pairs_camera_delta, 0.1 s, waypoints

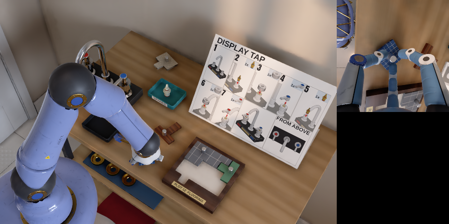R -75 136 1382, -6 21 98, 79 -59 18, 25, tips 0 -19 147, 18 10 146, -18 11 146. Base. Camera 1212, 0 -61 -79

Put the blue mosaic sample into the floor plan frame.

position x=+0 y=+3 z=+5 rotation rx=+0.4 ry=+0.1 rz=+0.1 grip=-3 thumb thumb_x=+0 thumb_y=+3 thumb_z=-1 index index_x=-3 index_y=-2 index_z=-1 middle middle_x=+4 middle_y=-2 middle_z=-1 | base forward=+0 left=+0 turn_left=+0.0
